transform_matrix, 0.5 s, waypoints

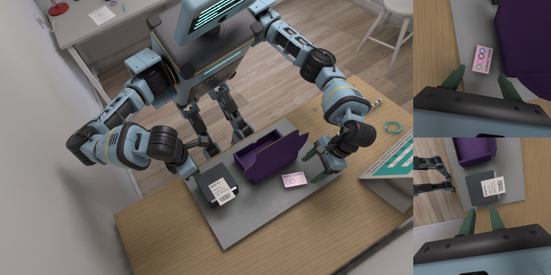R 455 -320 234, 1 22 -97, 100 -9 -1, 30. L 631 9 94, -23 -48 -85, -89 46 -1, 75. Base. Camera 859 -401 975, -53 20 -82, 56 81 -17
right matrix: 0.087 0.996 0.013 0.455 0.971 -0.087 0.222 -0.320 0.222 -0.006 -0.975 0.234; gripper: 0.030
left matrix: -0.392 -0.890 -0.232 0.631 -0.752 0.455 -0.476 0.009 0.530 -0.012 -0.848 0.094; gripper: 0.075
base: 0.000 0.000 0.000

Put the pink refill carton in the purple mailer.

right matrix: 0.087 0.996 0.013 0.455 0.971 -0.087 0.222 -0.320 0.222 -0.007 -0.975 0.234
left matrix: -0.391 -0.890 -0.233 0.621 -0.753 0.455 -0.476 -0.013 0.530 -0.010 -0.848 0.042
